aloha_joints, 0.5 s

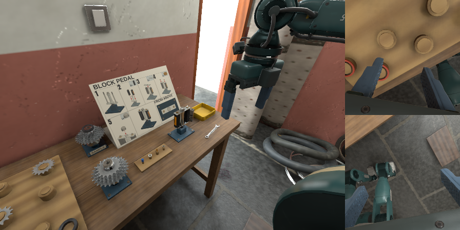R joints -6 116 27 117 -58 95 -144, 335 -344 304, 0 0 -100, 0 -100 0, 110. L joints 111 77 -119 130 -92 80 24, 332 305 102, 1 0 -100, -47 -88 0, 57. Torso joints 363. Base. Camera 110 -36 509, 75 -34 -56, -41 -91 0
[1.933, 1.346, -2.072, 2.276, -1.610, 1.400, 0.427, 0.52, -0.105, 2.019, 0.464, 2.040, -1.017, 1.651, -2.519, 1.00, 0.363, 0.000, 0.000, 0.000]

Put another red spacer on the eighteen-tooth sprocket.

[1.855, 1.580, -2.117, 2.276, -1.750, 1.378, 0.219, 0.52, -0.105, 2.020, 0.465, 2.040, -1.017, 1.650, -2.519, 1.00, 0.363, 0.000, 0.000, 0.000]
